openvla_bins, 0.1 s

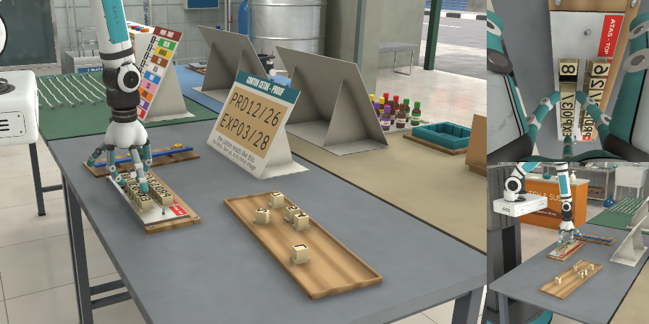R -284 37 1312, -1 93 36, 90 16 -39, 155, tips 0 -119 127, 112 -36 129, 12 17 149, -69 95 130, -20 -6 148. Base. Camera 530, 0 -94 -34

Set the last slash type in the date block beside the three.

128 130 129 128 128 128 247 128 128 128 128 128 128 128 128 128 128 128 128 128 128 128 128 128 128
